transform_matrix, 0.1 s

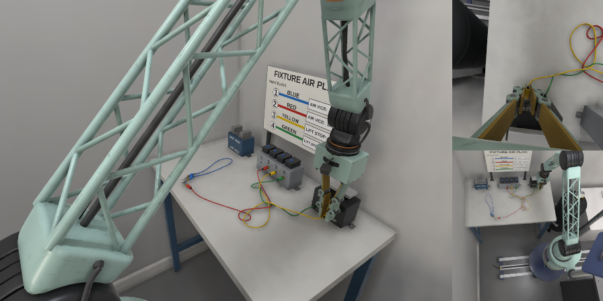R 124 -706 906, 0 -1 -100, 100 -1 0, 13. Camera -235 -86 1485, 74 -47 -48, -54 -84 0
matrix: 0.007 1.000 0.005 0.124 1.000 -0.006 -0.009 -0.706 -0.009 0.005 -1.000 0.906; gripper: 0.013

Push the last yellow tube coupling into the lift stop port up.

matrix: 0.004 1.000 0.005 0.124 1.000 -0.004 -0.016 -0.713 -0.016 0.005 -1.000 0.906; gripper: 0.007
